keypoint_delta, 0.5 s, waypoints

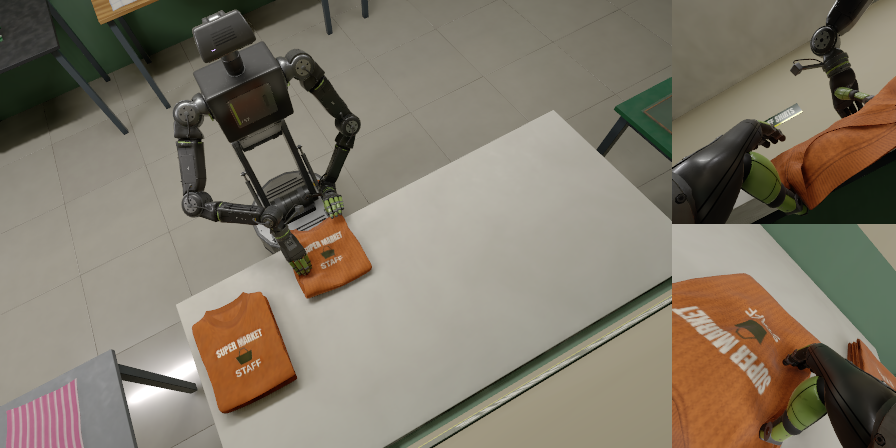R -304 1456 600, -1 100 -2, 59 -1 -81, 95, tips 16 -9 123, 21 97 126, 4 106 125, -12 107 122, -28 103 103. L -181 1480 770, 26 14 -96, -6 99 13, 92, tips 15 8 124, 21 -96 126, 4 -102 125, -12 -102 121, -28 -101 104. Base. Camera 1479, -10 89 45, 99 12 0

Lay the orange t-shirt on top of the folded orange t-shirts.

R500501499502499498496502505t501501501i500499500m501500500r500500500l500501500 L499485504500486500500523502t500489501i500508500m500510500r500511500l500502501 B500500500
